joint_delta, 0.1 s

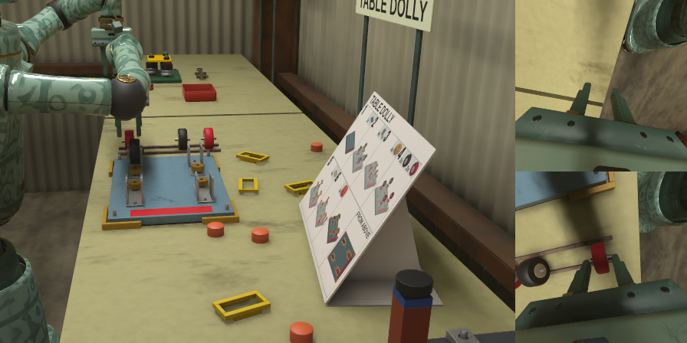R joints 98 -2 -79 95 -142 127 141, 424 85 55, 0 0 -100, -100 1 0, 39. L joints 142 71 -99 129 160 -127 -166, 387 300 180, 0 0 -100, -100 1 0, 38. Torso joints 189. Base. Camera 458 -1515 495, 18 93 -33, 98 -19 2

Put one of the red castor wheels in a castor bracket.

R498502502499503499497461 B500500500
